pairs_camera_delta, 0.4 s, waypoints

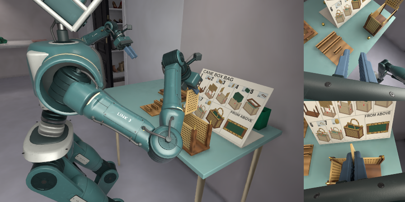R 183 -43 812, 53 47 71, 65 32 -69, 3. L -102 -255 1089, 61 79 0, -45 34 -82, 20. Base. Camera 1321, 2 -92 -40

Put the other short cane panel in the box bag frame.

R: position x=+38 y=+30 z=-50 rotation rx=-0.4 ry=+9.0 rz=+3.7 grip=-3 | L: position x=+0 y=+0 z=+0 | base forward=+0 left=+0 turn_left=+0.0
